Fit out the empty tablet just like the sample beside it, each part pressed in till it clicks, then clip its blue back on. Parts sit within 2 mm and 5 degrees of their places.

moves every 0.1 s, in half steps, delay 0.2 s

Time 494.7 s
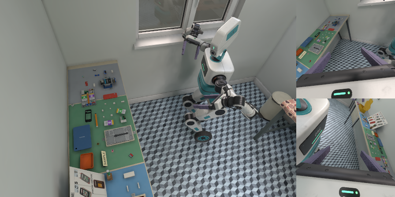C551 R606759581481562424408462492128e616769687 L602750447439563548569511572128e692760436

hold
B500500505
B500500517
B500500532
L503500498 B500500546
B500500558
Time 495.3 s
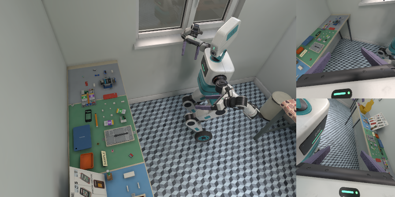C551 R605759579483562423408462489128e614769686 L606750445438563546566511574128e695760436

R500500497 B500500565
B500500567
B500500565
B500500559
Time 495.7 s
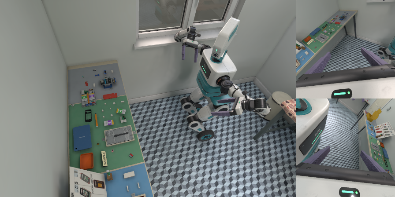C551 R604759565498562422412462472128e594768674 L630750434430563534552511585128e717760441

B500500549
B500500536
R498500501 B500500521
R500500503 L498500501 B501500507
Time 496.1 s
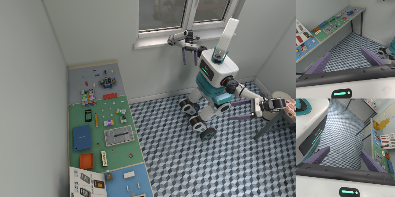C551 R606759553511562423418462457128e576768657 L653750428425563522537511592128e739761451

L496500501 B506500500
R498500501 B515500499
B524500500
B532500500
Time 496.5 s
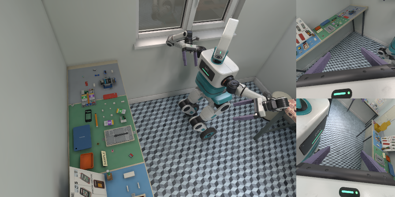C551 R605759551513562423419461456128e572768653 L655749427425563520534512593128e742760452

B539500499
B545500499
B551500500
B557500500
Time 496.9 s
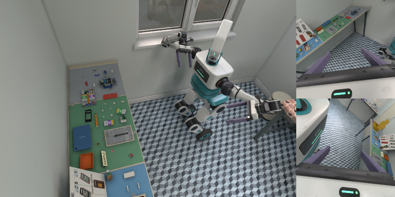C551 R590759545512562423419461456128e560768648 L640749421425563520535511593128e729760447

B562500499
B565500499
B567500499
B568500499
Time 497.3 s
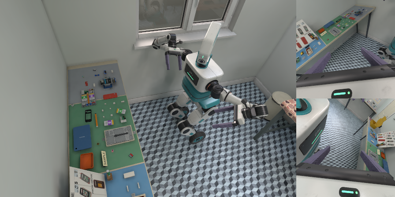C551 R566759536512562423419462456128e537768639 L616750411425563520535511593128e706760438

B568500499
B567500500
B565500500
B562500499
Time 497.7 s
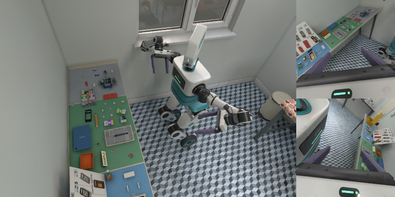C551 R538759524512562423419462456128e509768628 L587750400425563520535511593128e678760426

B558500499
B553500499
B547500500
B541500500
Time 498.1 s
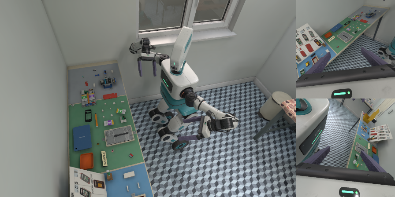C551 R512759514512562423419462456128e483768617 L562750390425563521535511593128e651760415

B534500500
B526500499
B517500499
B509500500
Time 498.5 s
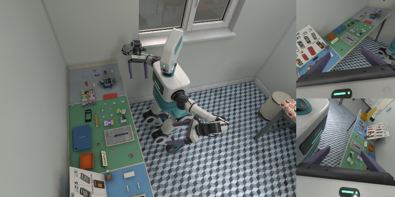C551 R496759508512562423419462456128e466769610 L545750383425563521535511593128e634760408

B502500504
B499500515
L503500500 B499500531
B500500546
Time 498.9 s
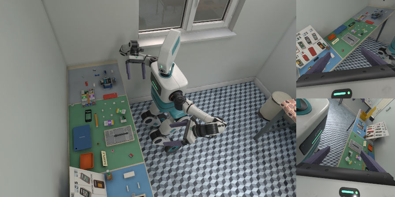C551 R493759506513562423419462456128e461769608 L544750382425563520535511593128e630760407

R500500497 L502500499 B501500557
L503500500 B501500564
L503500500 B501500567
B500500565
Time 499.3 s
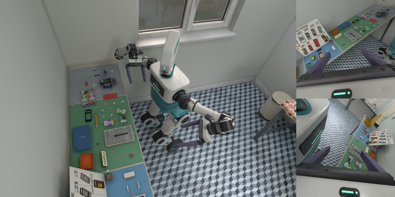C551 R497759496524562426427462444128e451768594 L565750381423563509520511597128e644760417

B500500559
B500500549
B500500535
L497500500 B500500519
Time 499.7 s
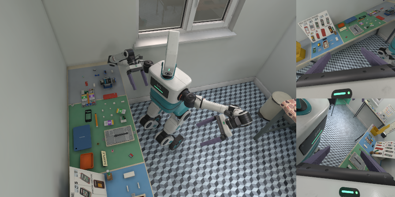C551 R503759483538562432439462431128e439768570 L593750384423563494501511599128e664761435

R498500501
L496500498
L497500500
hold
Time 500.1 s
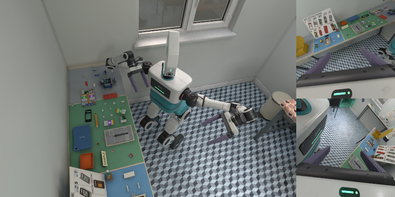C551 R505759480541562434442462428128e435768561 L599750385423563490496511599128e669761442

hold
R500498500 L500498500
R500488500e500488500 L500488500e500488500
R500474500e500474500 L500474500e500474500
R500462500e500462500 L500462500e499462498
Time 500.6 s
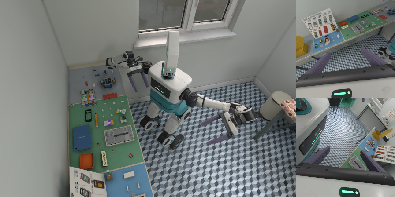C551 R505759480541562434442462428128e436768561 L599749385423563490496511599128e669760441

R500452500e501456494 L500452500e496458495
R500458500e501462494 L500458500e498464494
R500462500e500462497 L500462500e500464497
R500460500e500460503 L500462500e501458502
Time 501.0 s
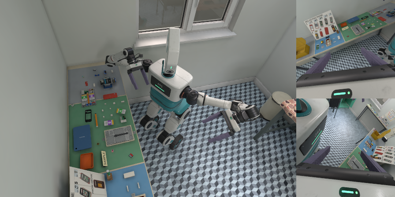C551 R505751480541562434442462428128e436761561 L599741385423563490496511599128e669753441

R501458502e500458500 L500458500e501456502
R500460500e500458500 L500458500e500458500
R502460499e500458500 L499458498e500458500
R500460500e500458500 L500460500e500458500
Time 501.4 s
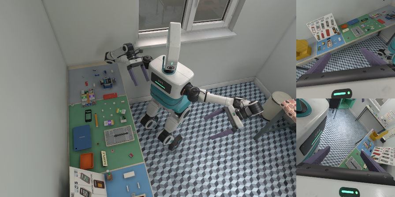C551 R505742480541562434442462428128e436752560 L599732385423563490496511599128e669744440

R500456500e500456500 L500456500e500456500
R500456500e500456500 L500456500e500456500
R500464500e501460504 L500464500e502460503
R500476500e500472507 L500476500e503468508
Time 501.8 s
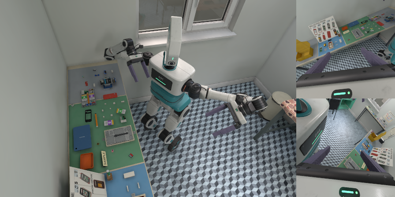C551 R505732480541562434442462428128e436742560 L599722385423563490496511599128e669734440

Re501486504 L500488500e502484506
L500498500
hold
hold
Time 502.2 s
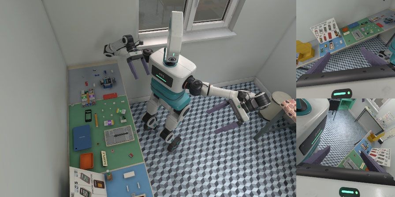C551 R505727480541562434442462428128e436736561 L599717385423563490496511599128e669728441

hold
R496510501502504499500
R486524501503510498500
R466542501504524495500
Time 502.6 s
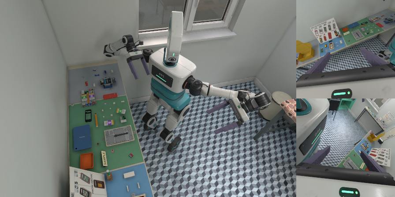C551 R505727480541562434442462428128e436736561 L599717385423563490496511599128e669728441

R444558502506536491500
R422566505509544488500
R406566504511550487500
R402566505511552487500
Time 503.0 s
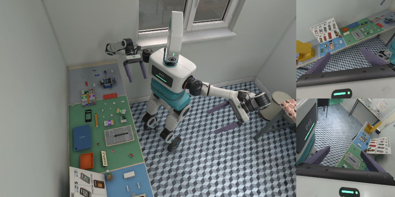C551 R495738480530563428426468441128e437740572 L599717385423563490496511599128e669728441

R402566505512550489500
R400566506512550489500
R400566506511552487500
R400566506509552488500
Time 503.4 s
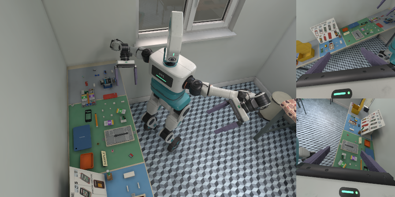C551 R473752481508567427406480472128e444743591 L599717385423563490496511599128e669728441

R399566508510550490500
R399564508512550489500
R399566508511552487500
R399568508511552487500
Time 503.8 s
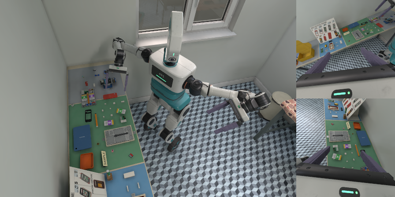C551 R454766482489572432401489504128e448743598 L599717385423563490496511599128e669728441

R399566508512552489500
R400558509512552489500e480520460
R403548510509552488500e482520459
R416526507510548490500
